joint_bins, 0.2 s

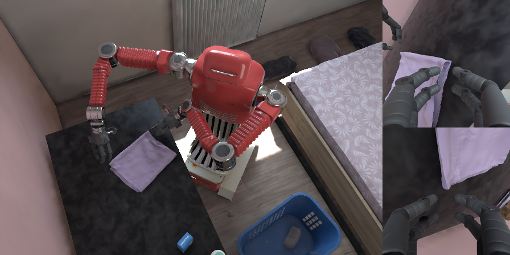R joints 89 80 -81 107 89 -53 -40, 583 -403 810, 50 27 -82, 29 84 46, 29, tips 19 -23 147, 18 23 147, -18 22 146, -18 -23 147. L joints 100 -12 -105 121 -148 76 -44, 321 -247 787, 46 -58 -67, -83 -2 -56, 20, tips 19 18 147, 18 -18 147, -18 -18 147, -18 18 147. Torso joints 268. Camera 992 244 2355, -43 -19 -88, -43 90 2

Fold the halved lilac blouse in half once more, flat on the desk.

132 119 129 122 132 105 127 60 128 128 128 128 128 128 128 128 128 128 128 128 128 128 128 128 128 128 128 40 128 128 128 128 128 128 128 128 128 128 128 128 128
